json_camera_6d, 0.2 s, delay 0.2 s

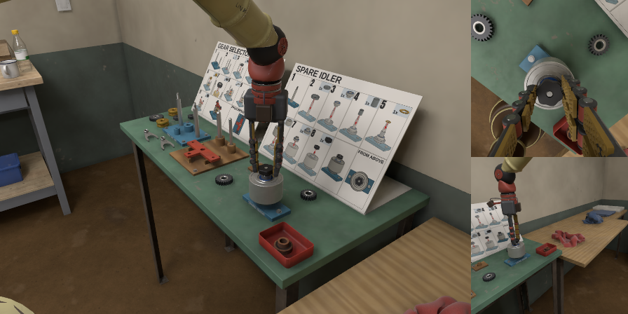R 73 17 880, 4 88 47, 98 6 -19, 36. Camera 548, -3 -88 -47
{"arm": {"position": [0.073, 0.017, 0.880], "rotation": [0.198, -0.467, 0.862, 0.979, 0.061, -0.192], "gripper": 0.036}}

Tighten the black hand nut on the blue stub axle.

{"arm": {"position": [0.072, 0.018, 0.878], "rotation": [0.214, -0.463, 0.860, 0.976, 0.068, -0.206], "gripper": 0.056}}
